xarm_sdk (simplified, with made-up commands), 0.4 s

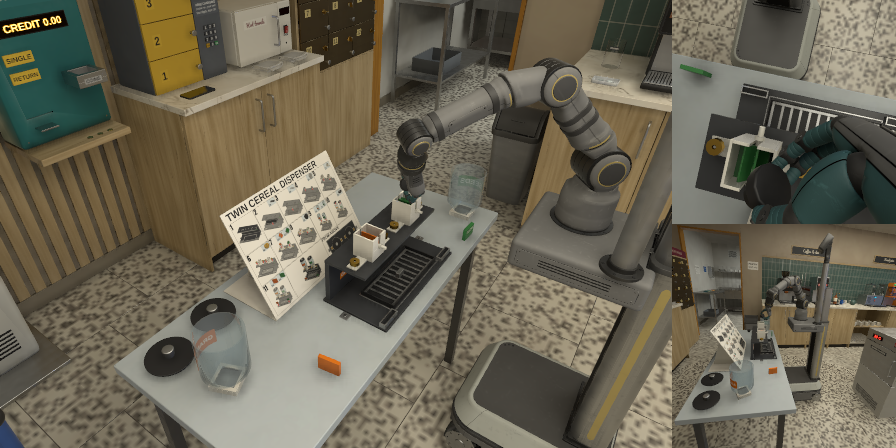R 450 224 271, 64 -57 -51, -52 17 -84, 29, tips 13 18 104, 19 61 106, 3 59 105. Base. Camera -25 1184 887, 48 -66 -57, -81 -59 -1
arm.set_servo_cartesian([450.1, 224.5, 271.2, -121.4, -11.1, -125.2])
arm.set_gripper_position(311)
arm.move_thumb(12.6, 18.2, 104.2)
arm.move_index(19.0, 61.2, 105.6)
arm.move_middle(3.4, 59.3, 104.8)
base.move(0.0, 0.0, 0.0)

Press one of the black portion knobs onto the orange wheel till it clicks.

arm.set_servo_cartesian([395.1, 305.3, 220.9, -103.7, -23.3, -104.5])
arm.set_gripper_position(153)
arm.move_thumb(14.6, 36.1, 99.3)
arm.move_index(17.7, 47.2, 102.3)
arm.move_middle(3.6, 54.7, 103.5)
base.move(-0.2, -0.3, 0.0)
